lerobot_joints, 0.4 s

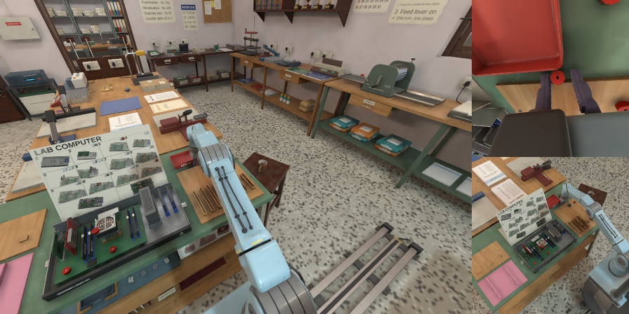R joints 7 69 -5 41 -8 77 -36, 784 -81 21, 11 12 -99, 2 -99 -12, 30. Torso joints 447. Base. Camera 14 139 667, 67 -41 -62, -52 -85 0
{"j1.pos": 7.0, "j2.pos": 69.3, "j3.pos": -4.7, "j4.pos": 40.8, "j5.pos": -8.1, "j6.pos": 77.1, "j7.pos": -36.3, "grip.pos": 41, "t1.pos": 446.6, "forward.pos": 0.0, "left.pos": 0.0, "turn_left.pos": 0.0}

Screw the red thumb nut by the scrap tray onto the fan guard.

{"j1.pos": 7.0, "j2.pos": 69.3, "j3.pos": -4.7, "j4.pos": 40.8, "j5.pos": -8.1, "j6.pos": 77.0, "j7.pos": -36.3, "grip.pos": 0, "t1.pos": 446.6, "forward.pos": 0.0, "left.pos": 0.0, "turn_left.pos": 0.0}
